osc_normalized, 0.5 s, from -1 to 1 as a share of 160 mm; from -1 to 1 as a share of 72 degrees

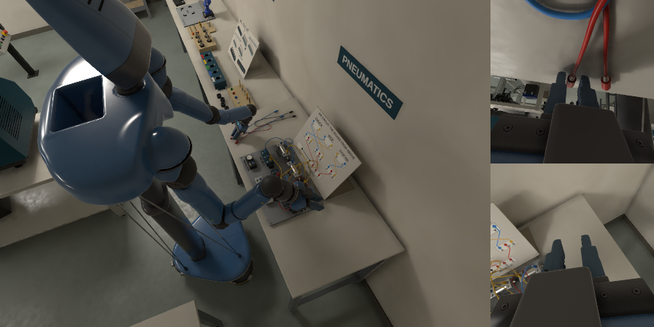R 505 -372 1217, 72 -26 -65, -34 -94 0, 26. L 374 412 820, -58 2 -82, -3 -100 0, 19. Base. Camera 186 -726 2134, 11 56 -82, 94 -33 -10

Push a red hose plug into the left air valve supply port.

[0.000, 0.000, 0.000, 0.000, 0.000, 0.000, 0.44, -0.056, 0.005, -0.016, 0.000, 0.000, 0.000, 0.59, 0.000, 0.000, 0.000]
